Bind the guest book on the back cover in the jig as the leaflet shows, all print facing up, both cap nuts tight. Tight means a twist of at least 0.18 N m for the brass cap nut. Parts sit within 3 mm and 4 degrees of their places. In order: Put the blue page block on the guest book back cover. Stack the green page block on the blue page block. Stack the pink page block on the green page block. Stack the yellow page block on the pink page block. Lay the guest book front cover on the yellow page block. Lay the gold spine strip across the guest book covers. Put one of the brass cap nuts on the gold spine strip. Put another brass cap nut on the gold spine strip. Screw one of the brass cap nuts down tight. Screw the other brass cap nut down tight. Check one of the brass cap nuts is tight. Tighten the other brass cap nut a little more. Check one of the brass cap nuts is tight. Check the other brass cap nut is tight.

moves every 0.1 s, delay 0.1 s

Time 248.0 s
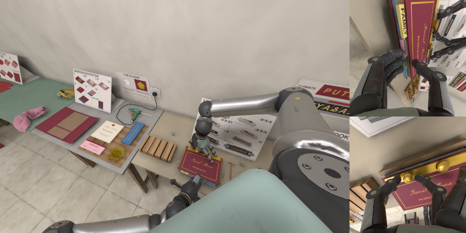C547 R539668343500600500585500447029t500476645i523602629m500523647r477603629e604567331 L533672302549558565534418547016t500518644i523484647m500484647r477484646e420626246 E474546

R500499498500447500500
R500499499500448500500
R500499499499448500500
R499499499499461500500
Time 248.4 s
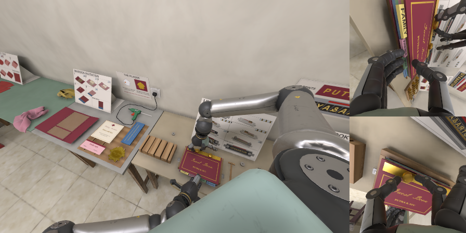C547 R539668343500600500597500525029t500476645i523602629m500523647r477603629e604565332 L533672302549558565534418546016t500518644i523484647m500484647r477484646e420626246 E474546

R499499499500483500500
hold
hold
R500499498500500500500
Rm500499500
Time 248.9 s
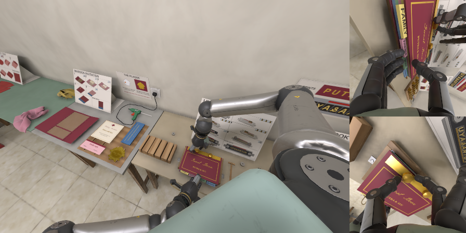C547 R539668343500600500587500549029t500476645i523602629m500523647r477603629e604565332 L533672302549558565534418546016t500518644i523484647m500484647r477484646e420626246 E474546

Rt500504500m500496500
R500500499t500503499i500500501m500495499r500499501
R500500499501501501500t500512496i500497503m500482493r500496504
R500500499501502501500t500502500i500500501m500498500r500500501
R500499498500507500500t500506498i500499501m500491497r500499501
R499499498500514500500t500515494i500497503m500477490r500498502e497498502
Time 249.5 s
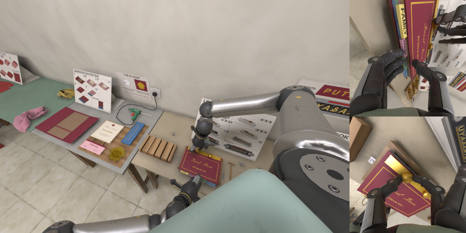C547 R539668343500600500588500547021t500479644i523602630m500518646r477601630e604565331 L533672302549558565534418547016t500518644i523484647m500484647r477484646e420626246 E474546

R499499499500526500500t500525488i500494505m500464480r500494505
R499499499500541500500t500523489i500493506m500465481r500493506
R500500499500550500500t500521491i500493505m500467482r500492506
R499502498500552500500t500513495i500494505m500474487r500494505
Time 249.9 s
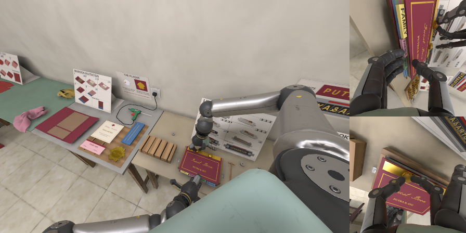C546 R539667343500600500600500509008t500487641i523597634m500513644r477597634e604565332 L533672303549558565534418546016t500518644i523484647m500484647r477484646e420626246 E474546

R498502498500552500500t500511496i500494504m500477489r500495503
R498502499500551500500t500509497i500494504m500480491r500498501e498502501
R499503499500552500500t500506498m500483492r500498501
R499503499500552500500t500504499i500496502m500486494r500495503
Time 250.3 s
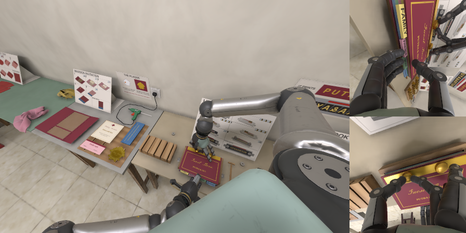C546 R539667343500600500577500436008t500488642i523589640m500513645r477589640e605566331 L533672303549558565534418546016t500518644i523484647m500484647r477484646e420626246 E474546

R499503499500552500500t500502500m500488496
R499503500500552500500t500501500i500497501m500490496
R499503500500553500500i500496502m500491497r500497501
R499503500501553500500t500499501i500495502m500493498r500498501e500502500
